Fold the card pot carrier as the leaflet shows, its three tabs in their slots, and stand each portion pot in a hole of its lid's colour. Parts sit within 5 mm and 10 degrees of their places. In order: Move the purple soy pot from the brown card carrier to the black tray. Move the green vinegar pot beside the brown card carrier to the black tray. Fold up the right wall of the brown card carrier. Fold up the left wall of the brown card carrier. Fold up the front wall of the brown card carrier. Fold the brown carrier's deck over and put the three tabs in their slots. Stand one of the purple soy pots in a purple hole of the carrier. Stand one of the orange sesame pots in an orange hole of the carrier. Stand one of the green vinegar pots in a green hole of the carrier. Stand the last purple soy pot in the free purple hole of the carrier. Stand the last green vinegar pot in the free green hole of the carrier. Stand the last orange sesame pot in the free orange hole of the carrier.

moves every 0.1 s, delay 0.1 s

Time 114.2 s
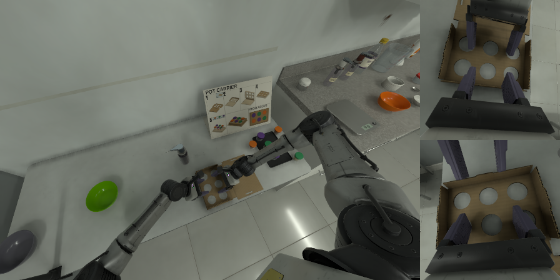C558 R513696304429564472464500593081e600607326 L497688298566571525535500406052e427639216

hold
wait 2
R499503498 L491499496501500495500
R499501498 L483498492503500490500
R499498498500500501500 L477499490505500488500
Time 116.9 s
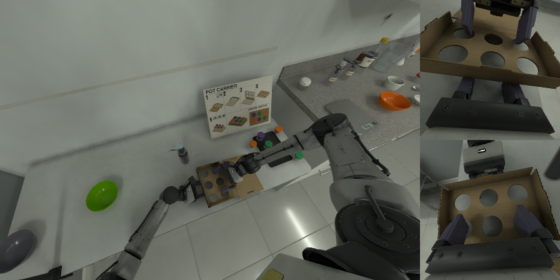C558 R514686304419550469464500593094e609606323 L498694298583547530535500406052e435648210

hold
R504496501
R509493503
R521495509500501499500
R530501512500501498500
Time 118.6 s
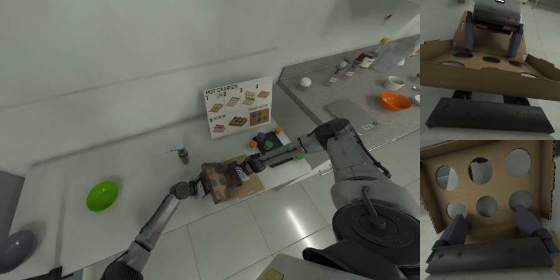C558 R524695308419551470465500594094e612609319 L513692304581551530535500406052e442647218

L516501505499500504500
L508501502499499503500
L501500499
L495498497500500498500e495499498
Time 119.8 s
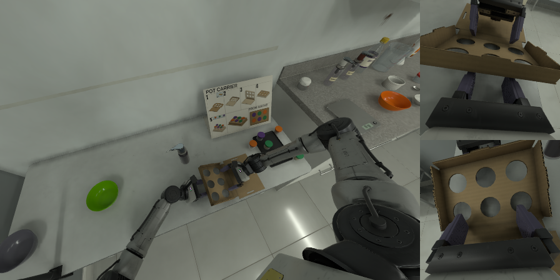C558 R525693308419552473468500595094e616607319 L499694298583547531535500406052e435648210

R522498506499519497500
R522500506499519497500
R520500506499518498500
R517499507499516498500
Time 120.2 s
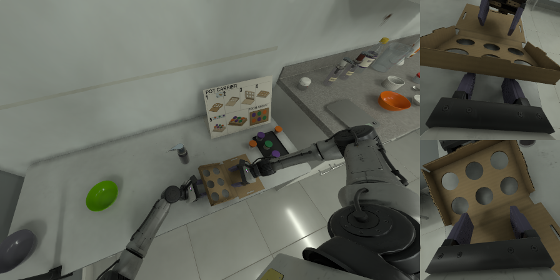C558 R534692311417555494494502600070e628607309 L499694298583547531535500406052e435648210

R516499505499514498500
R515500505500514498500
R515500505500514499500
R516500505499514499500
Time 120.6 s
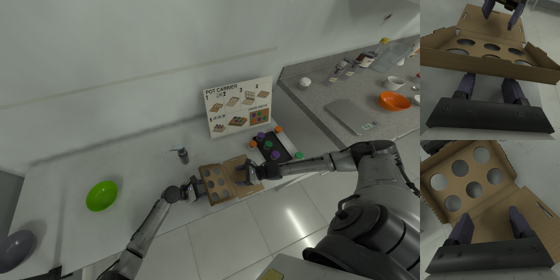C558 R540692313418557510514503599070e637611296 L499694299583547531535500406052e435648210

R518500506499516498500
R520500507499518497500e519519448
R523500506499520497500e516518445
R523499507500521497500e511517447
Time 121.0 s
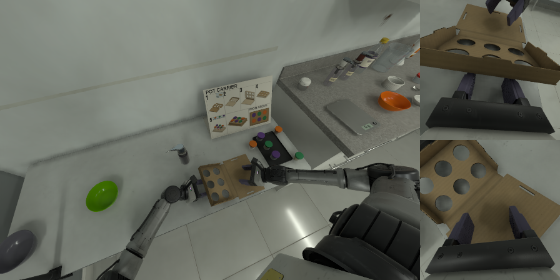C558 R548692315425560527537504593070e645617277 L499694298583547531535500406052e435648210

R524499508500521497500e507516450
R524500508499521498500e504514454
R524500507499521498500e501512459
R524499506499521497500e498512460
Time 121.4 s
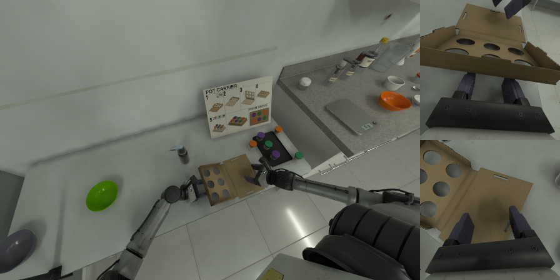C558 R558692318438563547563503578070e647623259 L499694299583547531535500406052e435648210

R525499507500521497500e495514459
R525499506500520497500e492516459
R525500506499520497500
R523500505499518498500
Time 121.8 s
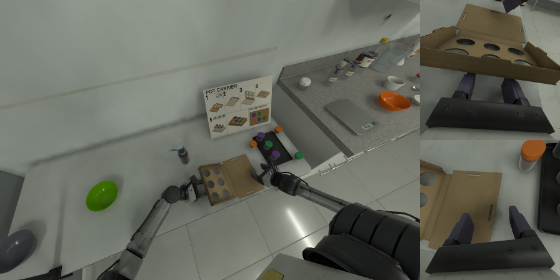C558 R569691321457566561582501557070e645628243 L499694298583547531535500406052e435648210

R515500504500512499500
R506500502500505499500
hold
hold
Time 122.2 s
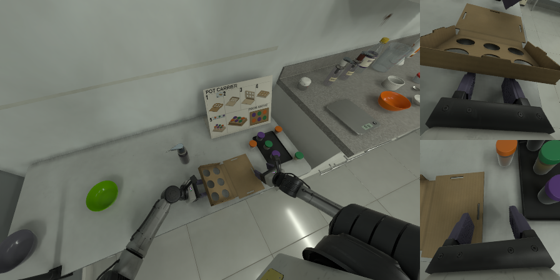C558 R573691322465567565588500548070e643630238 L499694299583547531535500406052e435648210

hold
hold
R500507500
R500514502
R500515502
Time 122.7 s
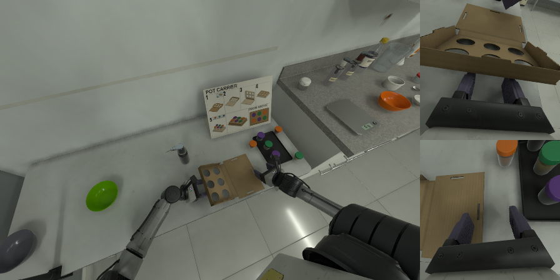C558 R573693322465567565588500548070e642631238 L499694299583547531535500406052e435648210

R499512501 L502499501
R500508500 L513496507500500501500
R501509499 L526493513499501502500
R502509498 L537495515498500504500
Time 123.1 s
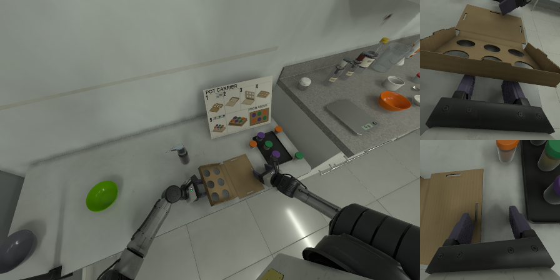C558 R572696323463566565588501548070e641633238 L503693300582548531535500406052e438647214

L540499515498500506500e520493528
R502509497 L535504511498500506500e519493525
L527503509498500505500
L520497506499500504500
